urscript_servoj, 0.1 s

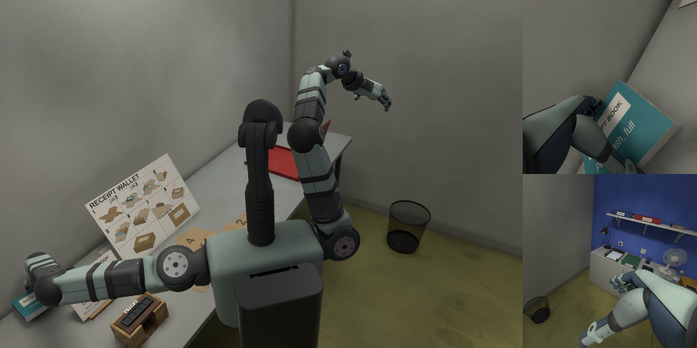R joints 167 -17 -35 77 55 -64 57, 392 -445 608, 49 -37 -79, -62 -79 -2, 81, tips 13 -10 103, 18 89 104, 3 90 105, -11 90 102. L joints 122 90 35 68 36 10 -75, 379 713 41, -10 10 -99, -78 -63 1, 81, tips 14 22 98, 18 -95 101, 3 -93 103, -10 -93 100. Torso joints 735. Base. Camera -582 138 1061, 81 -18 -56, -23 -97 -3
servoj([2.9208, -0.2906, -0.6118, 1.3388, 0.9541, -1.1157, 0.9911]) # right
rq_move(0) # right
set_thumb([0.013, -0.010, 0.103]) # right
set_index([0.018, 0.089, 0.104]) # right
set_middle([0.003, 0.090, 0.105]) # right
set_ring([-0.011, 0.090, 0.102]) # right
servoj([2.1314, 1.5655, 0.6107, 1.1813, 0.6346, 0.1761, -1.3027]) # left
rq_move(0) # left
set_thumb([0.014, 0.022, 0.098]) # left
set_index([0.018, -0.095, 0.101]) # left
set_middle([0.003, -0.093, 0.103]) # left
set_ring([-0.010, -0.093, 0.100]) # left
set_torso([0.735])
set_base([0.000, 0.000, 0.0000])

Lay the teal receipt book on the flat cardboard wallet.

servoj([2.9195, -0.2895, -0.6109, 1.3386, 0.9539, -1.1148, 0.9922]) # right
servoj([2.2449, 1.6257, 0.7224, 1.1966, 0.8027, 0.2466, -1.4166]) # left
set_thumb([0.010, 0.014, 0.100]) # left
set_index([0.017, -0.077, 0.106]) # left
set_middle([0.004, -0.083, 0.105]) # left
set_ring([-0.010, -0.087, 0.102]) # left
